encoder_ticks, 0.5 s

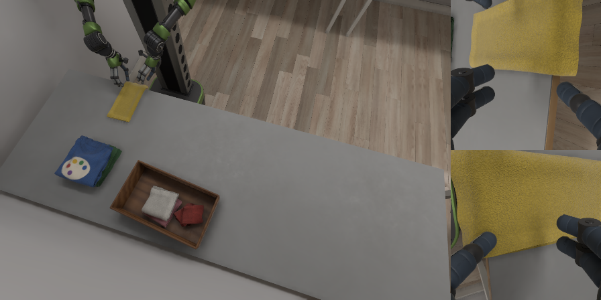R joints -36 -20 101 15 -86 24, 308 -30 846, 44 24 -86, 88 4 47, 57, tips 0 -37 145, 12 37 147, -12 37 147. L joints -27 -38 107 17 -62 5, 266 85 857, 63 -38 -67, -73 0 -68, 59, tips 0 39 146, 12 -38 147, -12 -38 146. Torso joints 788. Base. Camera 887 732 1835, -33 -9 -94, -28 96 1
1638,1816,3196,2221,1069,2323,57,0,-37,145,12,37,147,-12,37,147,1737,1620,3269,2240,1343,2109,59,0,39,146,12,-38,147,-12,-38,146,788,0,0,2048

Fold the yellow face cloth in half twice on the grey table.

1707,1713,3203,2302,1248,2105,60,0,-39,145,12,39,147,-12,39,147,1801,1655,3219,2321,1313,1963,60,0,39,146,12,-38,147,-12,-38,146,788,0,0,2048
